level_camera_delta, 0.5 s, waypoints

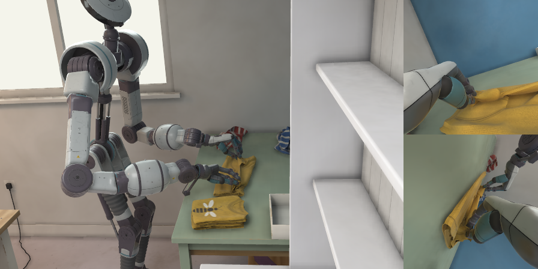R 91 857 1665, 92 34 -18, 18 5 98, 0, tips 23 49 153, 31 68 155, 4 61 154. L 127 853 1940, 60 79 -13, -80 58 -18, 0, tips 19 -48 153, 31 -62 155, 6 -64 155. Base. Camera 1685, -2 35 94, 100 7 0

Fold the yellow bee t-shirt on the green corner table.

R500500500500500500533t499480499i499519500m502522500 L500500500500500500531t502520500i499477501m499483499 B500500500
